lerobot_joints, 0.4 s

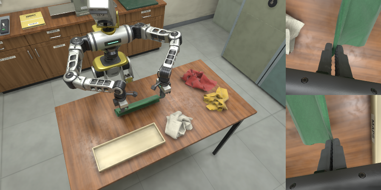R joints 83 23 -80 77 -98 96 -37, 517 -102 930, 0 0 -100, 100 0 0, 2. L joints 101 33 -108 81 -79 80 -44, 518 179 930, 0 0 -100, -100 0 0, 8. Torso joints 392. Base. Camera 1165 -265 1845, -59 28 -76, 42 91 1
{"right_j1.pos": 83.1, "right_j2.pos": 22.9, "right_j3.pos": -80.3, "right_j4.pos": 76.9, "right_j5.pos": -97.7, "right_j6.pos": 95.5, "right_j7.pos": -36.8, "right_grip.pos": 2, "left_j1.pos": 100.7, "left_j2.pos": 33.1, "left_j3.pos": -108.0, "left_j4.pos": 81.1, "left_j5.pos": -78.8, "left_j6.pos": 79.6, "left_j7.pos": -44.5, "left_grip.pos": 7, "t1.pos": 391.6, "forward.pos": 0.0, "left.pos": 0.0, "turn_left.pos": 0.0}

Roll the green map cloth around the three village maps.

{"right_j1.pos": 79.8, "right_j2.pos": 19.6, "right_j3.pos": -82.3, "right_j4.pos": 68.5, "right_j5.pos": -100.6, "right_j6.pos": 90.4, "right_j7.pos": -41.7, "right_grip.pos": 0, "left_j1.pos": 95.0, "left_j2.pos": 29.3, "left_j3.pos": -108.7, "left_j4.pos": 73.1, "left_j5.pos": -80.7, "left_j6.pos": 75.8, "left_j7.pos": -48.1, "left_grip.pos": 7, "t1.pos": 391.6, "forward.pos": 0.0, "left.pos": 0.0, "turn_left.pos": 0.0}
